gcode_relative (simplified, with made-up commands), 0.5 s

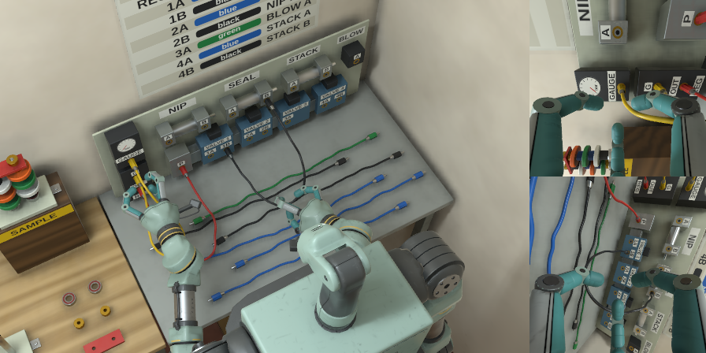R 466 -165 140, 87 24 -42, 47 -23 85, 42, tips 0 -29 133, 25 15 133, -25 14 132. L 641 144 217, 100 0 -2, -2 -50 -87, 42, tips 0 29 133, 25 -15 133, -25 -14 132. Base. Camera -295 292 1761, 45 -23 -86, -47 -88 -1

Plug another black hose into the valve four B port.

T1 G91 G1 X0.0 Y0.0 Z0.0 A0.0 B0.0 C0.0 S42.1
T2 G91 G1 X-80.2 Y0.0 Z34.1 A-0.1 B6.0 C-0.4 S42.1
